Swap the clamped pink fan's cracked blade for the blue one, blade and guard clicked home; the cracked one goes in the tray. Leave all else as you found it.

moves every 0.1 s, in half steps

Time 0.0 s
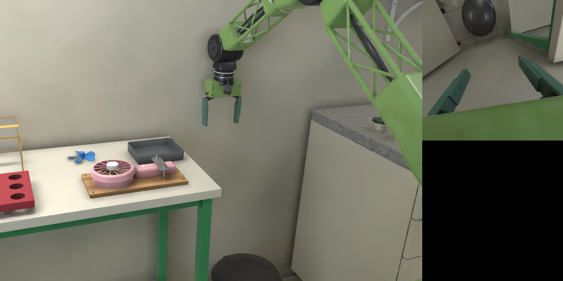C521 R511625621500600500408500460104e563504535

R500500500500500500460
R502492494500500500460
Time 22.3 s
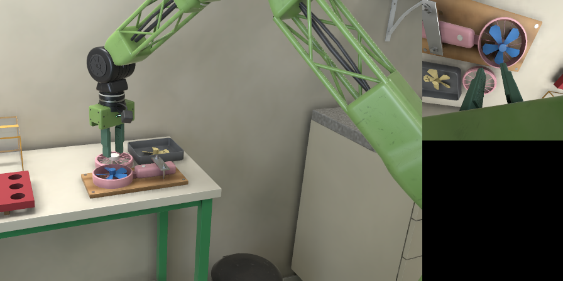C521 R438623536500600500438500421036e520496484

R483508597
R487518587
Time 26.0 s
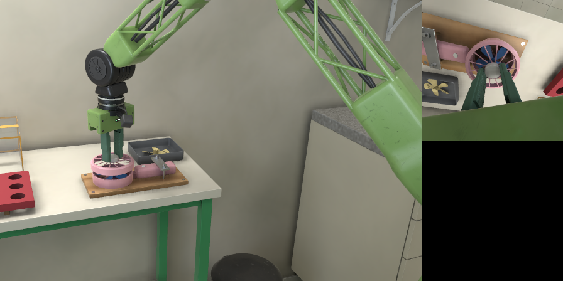C521 R440623523500600500438500422028e521492477

R501506498
hold
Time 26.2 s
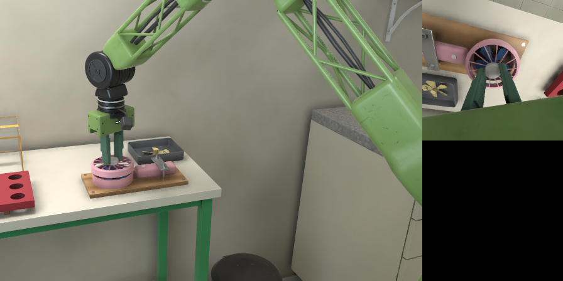C521 R440624523500600500438500422028e521492477

hold
hold
R500506500
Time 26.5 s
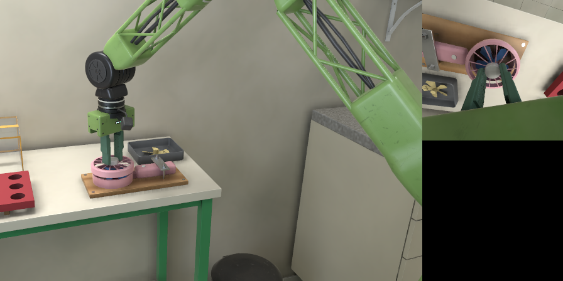C521 R440624523500600500438500421028e521492477

R500512500
R499516502
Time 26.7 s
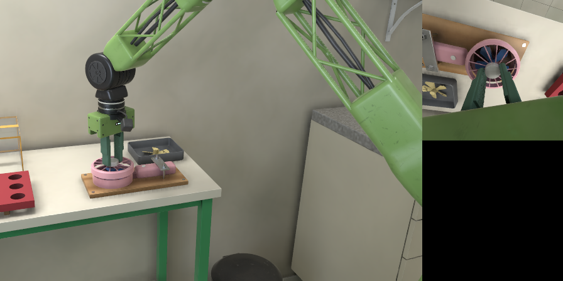C521 R440625523500600500438500421028e521492477

R500516500
R500516500
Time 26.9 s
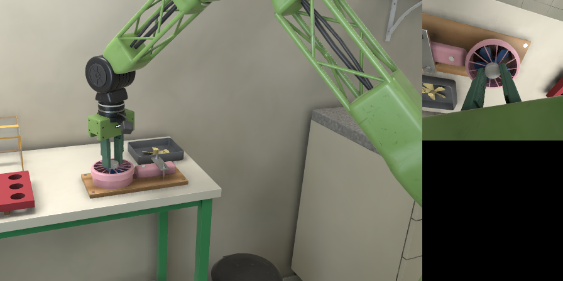C521 R440627523500600500438500421028e520493478

R500514500
R500520500
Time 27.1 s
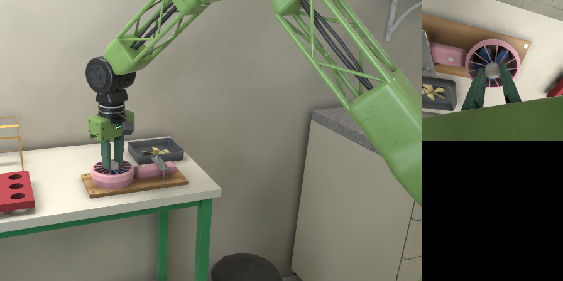C521 R440627523500600500438500421028e520493478

R500526500
hold
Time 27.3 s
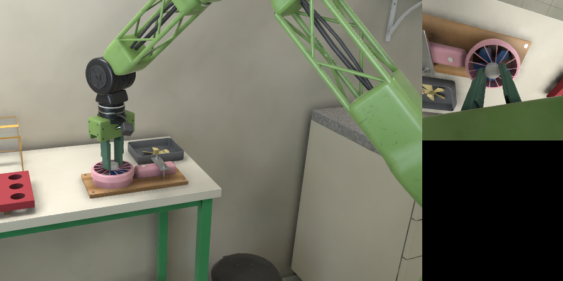C521 R440627523499600500438500421028e520493478

hold
R500518500
R500510500
R500504500
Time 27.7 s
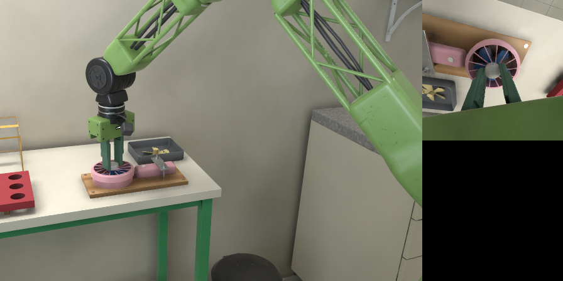C521 R440627523499600500438500421028e520493478

R500498500
hold
R500496500
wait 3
R500498500
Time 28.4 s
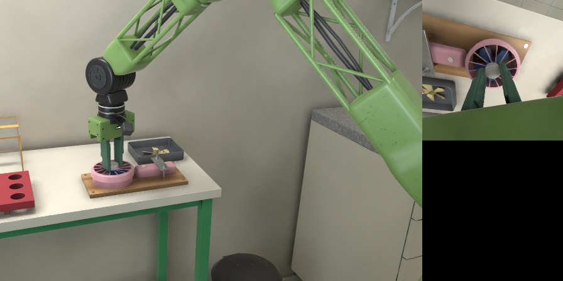C521 R440627523500600500438500421028e520493478

R500500500500500500510
R500500500500500500509
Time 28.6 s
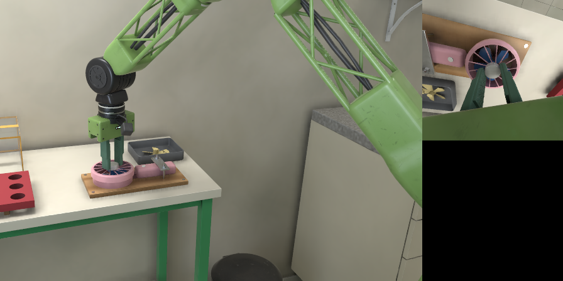C521 R440627523499600500438500421029e520493478

hold
hold
R500498500
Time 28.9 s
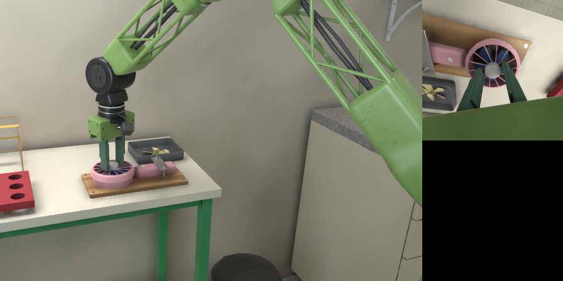C521 R440627523499600500438500421037e520493478

R500484500
R500464500501500498540
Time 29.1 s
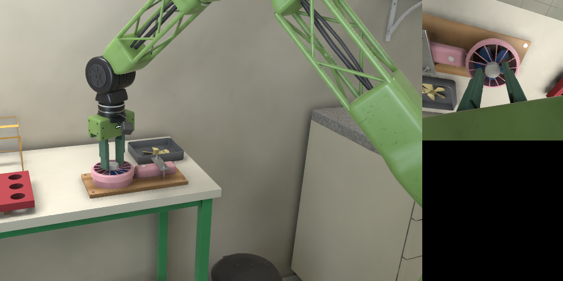C521 R440627523500600500438500421037e521493477

R500442500500500500540
R500428500500500500540
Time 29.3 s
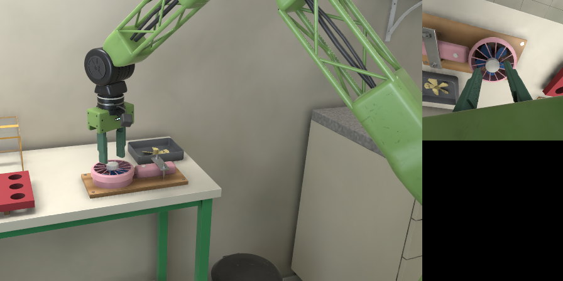C521 R440620523500600500438500421051e523490476

R502420501500500500540
R500424500498500499539
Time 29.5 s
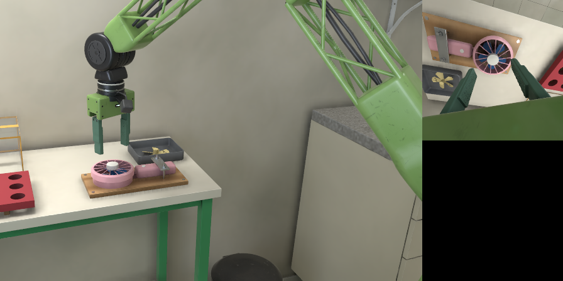C521 R440611523500600501438500422080e526487474

R500442500
R500460500
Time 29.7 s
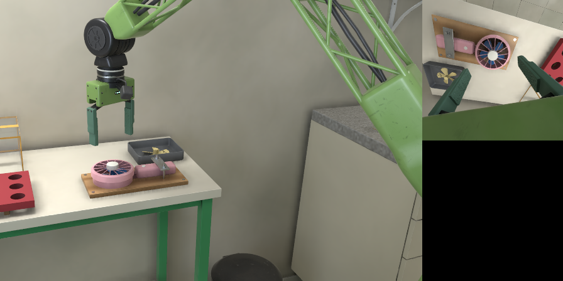C521 R440604523500600500438500422104e528485473

R500482500
R500494500
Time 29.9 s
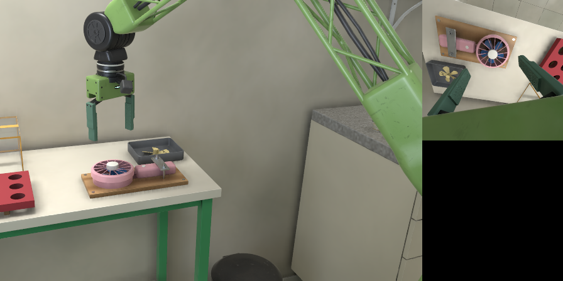C521 R440602523500600500438500422104e529484473

hold
hold
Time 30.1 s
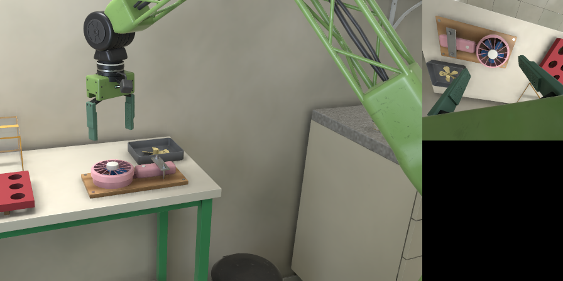C521 R440602523500600500438500422104e529484473

hold
hold
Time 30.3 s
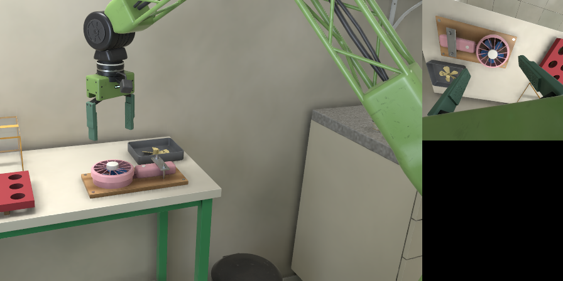C521 R440602523500600500438500422104e529484473

hold
hold
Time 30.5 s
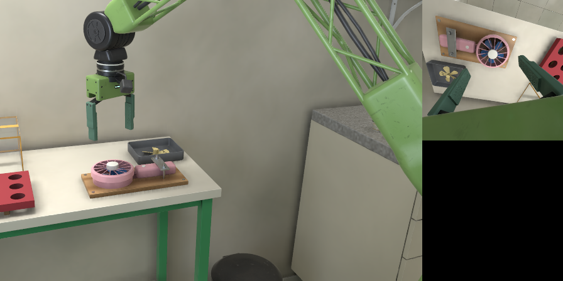C521 R440602523500600500438500422104e529484473

hold
hold
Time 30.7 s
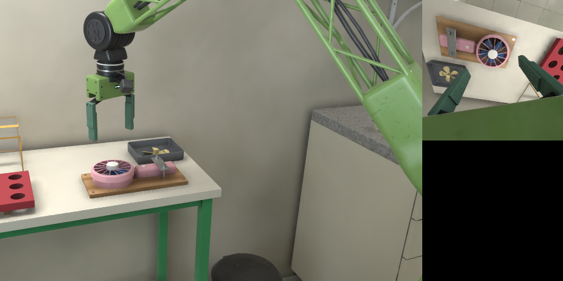C521 R440602523500600500438500422104e529484473

done
